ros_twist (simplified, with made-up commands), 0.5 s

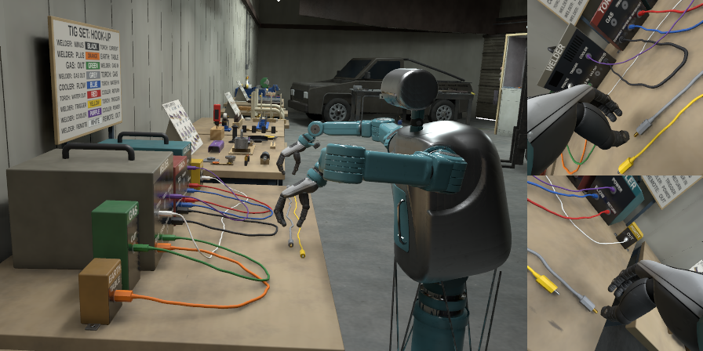R 496 -640 877, 3 -12 -99, 100 1 3, 29, tips 15 25 125, 24 69 125, 7 69 125. L 496 104 877, 5 17 -99, -100 1 -5, 29, tips 15 -25 124, 24 -69 126, 6 -69 126. Base. Camera 539 1554 1324, 3 -98 -21, -100 -4 3

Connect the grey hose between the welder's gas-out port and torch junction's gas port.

right_twist: {linear: {x: 0.002, y: 0.029, z: -0.059}, angular: {x: -0.01, y: -0.01, z: -0.02}}
right_gripper: {position: 0.030}
right_thumb: {thumb_x: 0.000, thumb_y: 0.000, thumb_z: 0.000}
right_index: {index_x: 0.000, index_y: 0.000, index_z: 0.000}
right_middle: {middle_x: 0.000, middle_y: 0.000, middle_z: 0.000}
left_twist: {linear: {x: 0.002, y: -0.027, z: -0.058}, angular: {x: 0.00, y: 0.00, z: 0.01}}
left_gripper: {position: 0.024}
left_thumb: {thumb_x: -0.001, thumb_y: -0.005, thumb_z: 0.000}
left_index: {index_x: 0.000, index_y: 0.006, index_z: 0.000}
left_middle: {middle_x: 0.000, middle_y: 0.006, middle_z: -0.002}
cmd_vel: {linear: {x: 0.000, y: 0.000}, angular: {z: 0.000}}
